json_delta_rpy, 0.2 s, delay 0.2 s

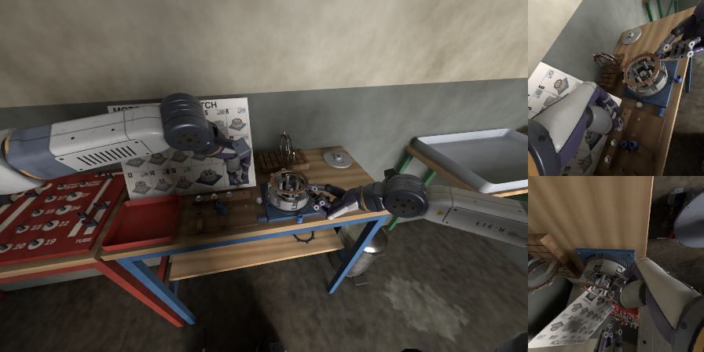R 485 -212 927, 71 71 3, -4 8 -100, 0, tips 15 40 124, 16 54 125, 6 45 63, -10 43 56, -22 41 51. L 510 -17 978, 1 0 -100, -74 67 -1, 2, tips 15 -34 125, 16 -59 125, 7 -44 75, -10 -40 66, -21 -39 60. Base. Camera 133 -15 1306, 75 -13 -65, -18 -98 0

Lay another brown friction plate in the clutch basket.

{}
